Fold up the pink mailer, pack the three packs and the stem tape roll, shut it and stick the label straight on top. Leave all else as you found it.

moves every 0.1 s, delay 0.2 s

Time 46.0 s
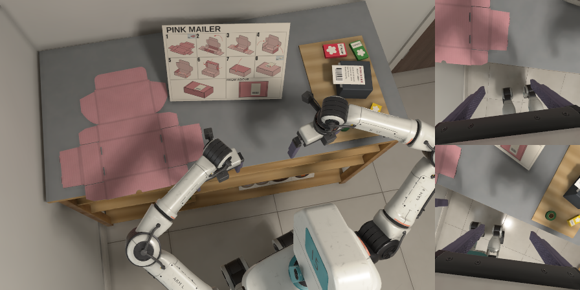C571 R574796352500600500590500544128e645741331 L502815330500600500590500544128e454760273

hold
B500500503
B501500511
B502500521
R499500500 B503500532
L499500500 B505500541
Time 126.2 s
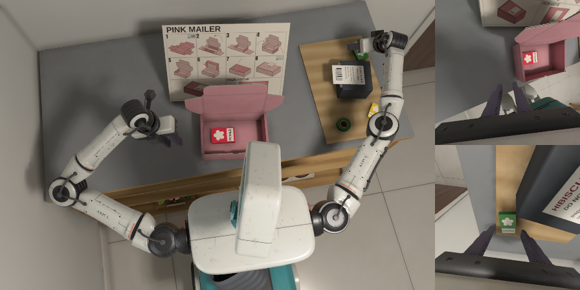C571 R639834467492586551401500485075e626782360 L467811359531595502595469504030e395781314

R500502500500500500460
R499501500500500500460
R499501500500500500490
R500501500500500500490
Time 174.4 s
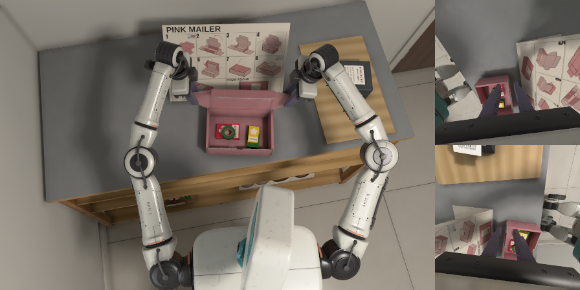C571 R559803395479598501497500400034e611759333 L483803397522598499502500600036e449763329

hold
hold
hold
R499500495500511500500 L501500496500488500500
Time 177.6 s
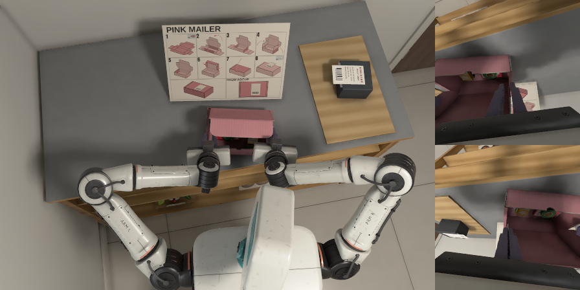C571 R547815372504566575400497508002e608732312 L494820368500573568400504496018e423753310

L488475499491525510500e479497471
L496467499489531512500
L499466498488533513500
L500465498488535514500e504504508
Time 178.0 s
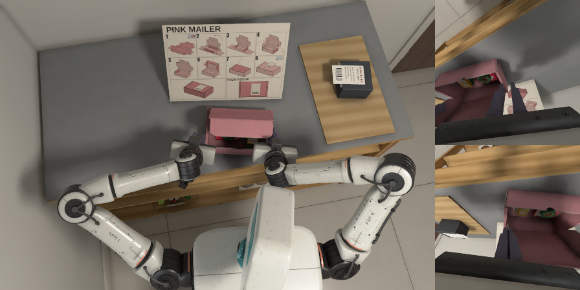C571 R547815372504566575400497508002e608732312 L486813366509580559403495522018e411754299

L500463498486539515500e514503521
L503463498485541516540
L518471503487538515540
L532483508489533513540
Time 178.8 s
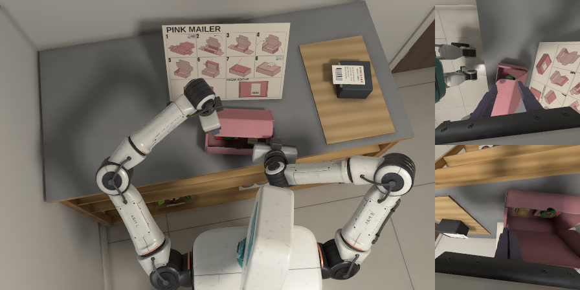C571 R546815372504566575400497508002e608732312 L501789369510599509477493597058e436749316

L528518508497512505500
R500500500500500501516 L517525504
L507518502501500500500
L502506501
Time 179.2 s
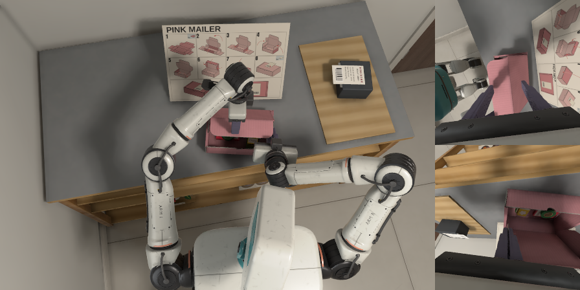C571 R547815372504566575400497508002e608732312 L516794373501600499502501600078e463751325

hold
R499502498499500500500
R499511489493500500500
R502519481488500500500
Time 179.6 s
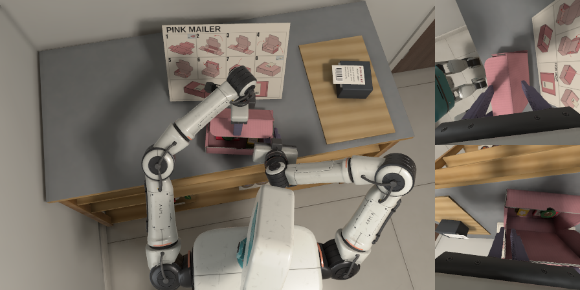C571 R547815372504566575400496508018e608732312 L517797373501600500502500600078e463752326

R515515484492500501500
R528505495495499502482e535506487
R528497514490495510500e559519480
R519493530483491520500e574545487
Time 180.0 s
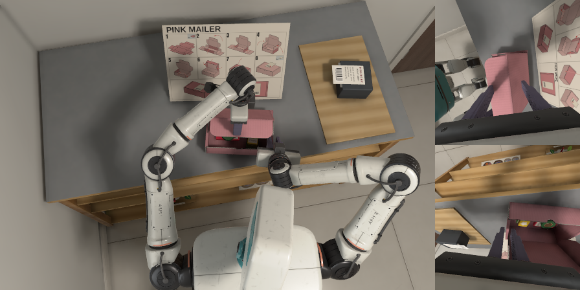C571 R549821366504574567400497509018e612734312 L517797373501600500502500600078e463752326

R512491539479488525500e565566502 L501501500
R509490542479487526500e541567513
R500491541480488525500
R486494539482489523500
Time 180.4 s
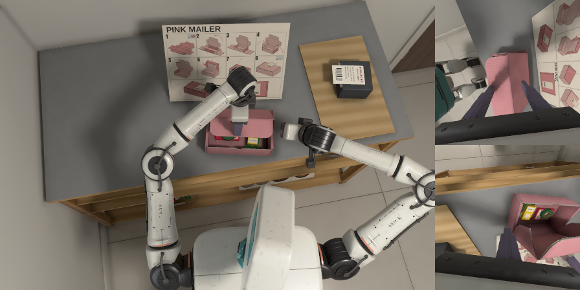C571 R559817379471585543405468500000e639752308 L517797373501600500502500600078e463752326

R472495536484490521500
R466498533486492520500
R464503527488493517500
R463515517493496510500
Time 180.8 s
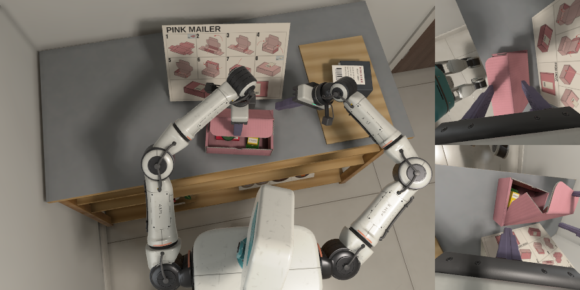C571 R551815396438577512422437499000e636768322 L517797373501600500502500600078e463752326

R461526508498499504500
R460533502
R464533498
R476523493
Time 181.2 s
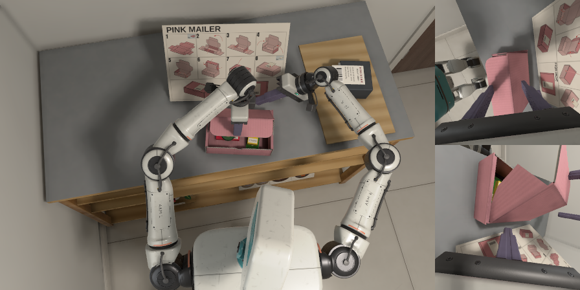C571 R536821401428569501431428501000e621778335 L517797373501600500502500600078e463752326

R488512492
R496504495
hold
hold
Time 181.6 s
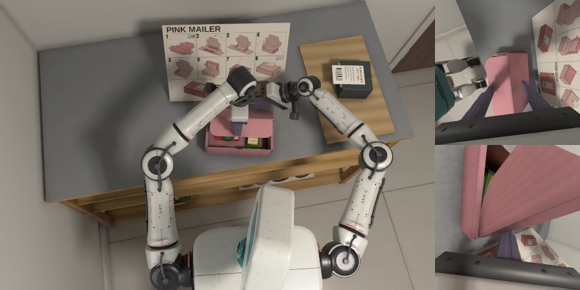C571 R525832399427569502431427501000e618781337 L517797373501600500502500600079e463752326

L500506500503501500497
L499511499506502500492
L499514499507502500500
L500514500507501500485
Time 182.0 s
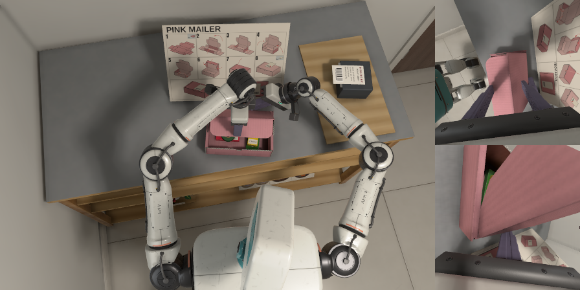C571 R525832399428569502431428501000e618781337 L518798373501600501503499600078e462752326

L500514502507500500500
L499513502506500499493e488499497
L499513503506500500500
L500514503505500500497
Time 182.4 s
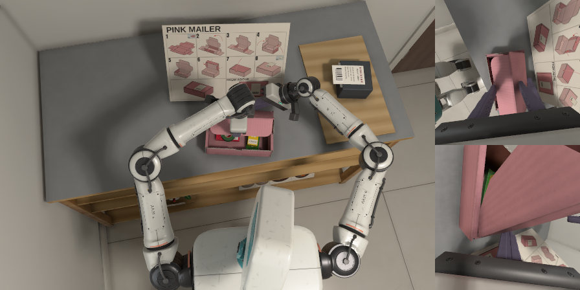C571 R525832399428569502431427501000e618781337 L517804373501599514504486599058e455753325

L500514501504500500500
L499515499504500500500
L499515499505500500500
L499515498507500499500
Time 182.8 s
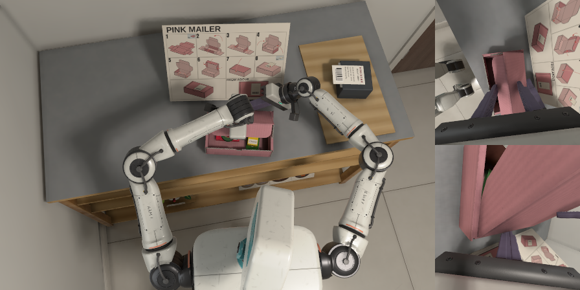C571 R525832399428569502431427501000e618781337 L517809373502598521504479598055e451753324

L499515497509500499500
L499514496511500500500
L499515496513499500500
L499515496511500499500
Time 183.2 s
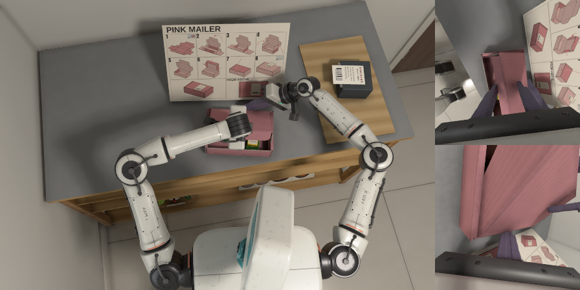C571 R525832399428569502431428501000e618782337 L517814372503595532504468595055e446753323

L499513496500500500500
L499510496488500501500
L500508497484500501500
L500506497485500500500
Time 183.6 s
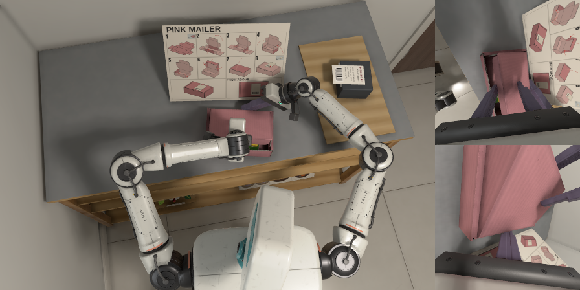C571 R525831399428569502431428501000e618782337 L517819369503591542504458591055e443752322

L500505497491500500500
hold
L500503500498500500500
hold
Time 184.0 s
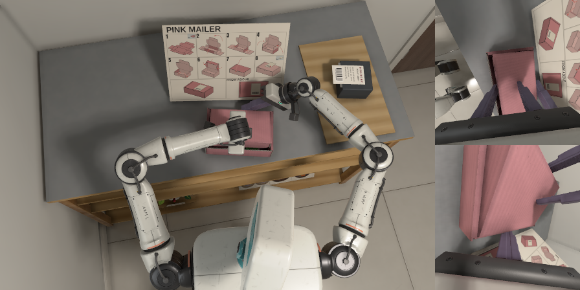C571 R525832399428569502431428501000e618781337 L517821368502596527505473596055e445755324

hold
hold
hold
R500501501
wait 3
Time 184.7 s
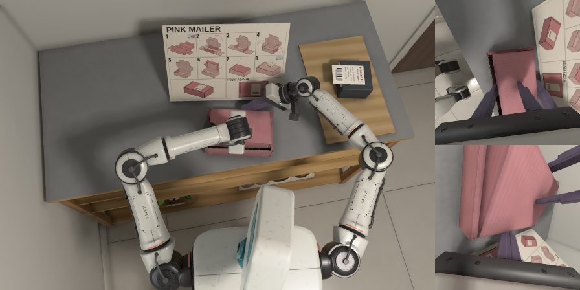C571 R525832399428569502431428501000e618782337 L517821368502596527505473596055e445755324

R516482503 L499505495494500501511
R532465505 L499508490489500501500
R538460503502498500500e514483491 L499509489486500501500
R535466498505492498500e511484490 L500510492486500501500
R530477492514480495500e504488496 L500512496487500501500
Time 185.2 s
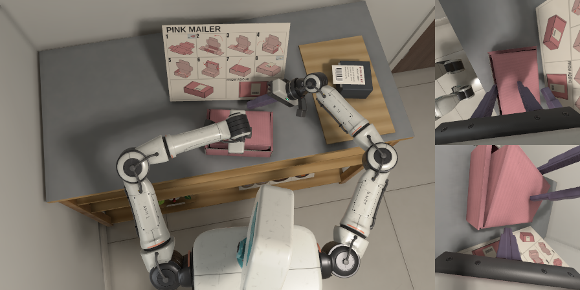C571 R532824400427569502431427501000e621779335 L517822366502598520505480598056e446757325

R524487487523467491500 L500510498489500500500
R521492483528461489500 L499509499494500500500
R521494481528460489500 L499507500
R522495481528460490500 L499505500
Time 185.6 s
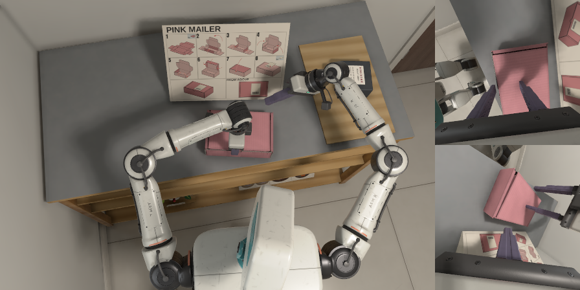C571 R545813397433574497431436466000e624773332 L517826364501600502505498600066e449761328

R522495482528460490500
R521494483528461489500
R519494485526464490500e516491485
R512497491516477494500
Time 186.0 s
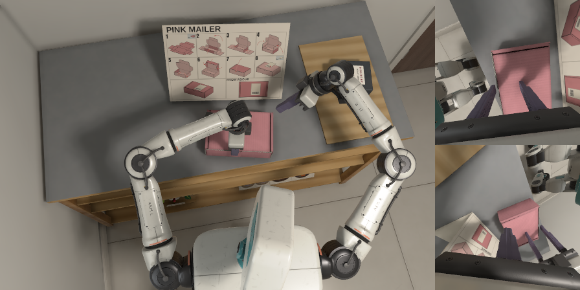C571 R555810388449586496462474411000e628770329 L517827364501600501505499600066e450761329

R504500497
hold
R499500500499500500500
R500500500 L500500500
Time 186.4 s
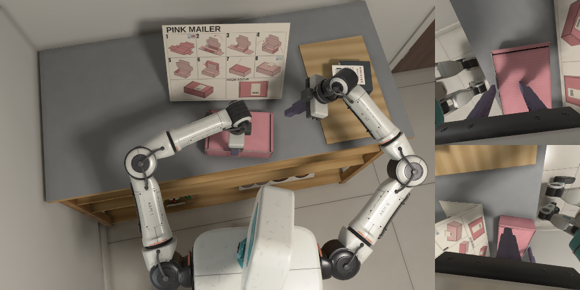C571 R560809384458591503495501400000e633768324 L517827364501600502505498600066e449762329

L500481500
L500463500e507483494
L500470499499500500500e506485494
hold
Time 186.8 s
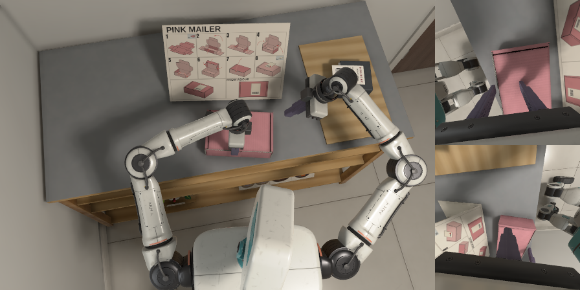C571 R560809384458591502495500400000e632768325 L517826364501600501505499600066e450760328

L499500501
hold
B499500499
B494500489
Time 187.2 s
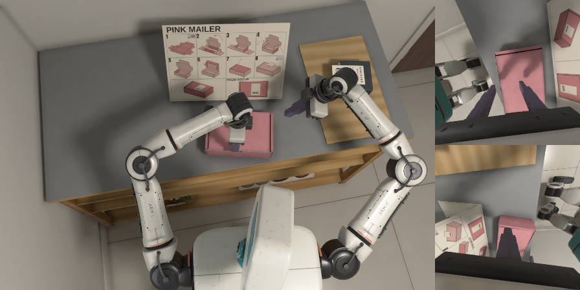C571 R560809384458591502495500400000e632768325 L517816364501600500505500600066e452757327

B486500472
L502499499 B479501459
R502499499 B478501456
B482501464
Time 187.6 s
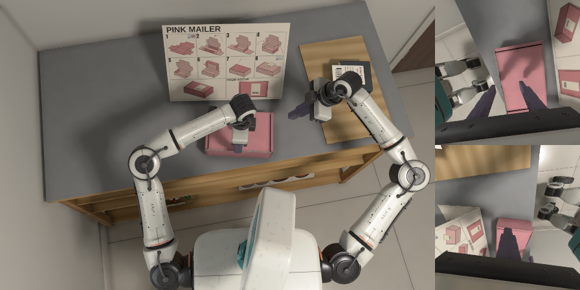C571 R563809382458591503492500400000e635768318 L519816363501600500507500600066e455757327

B491500481
R498501501 L498501501
hold
hold
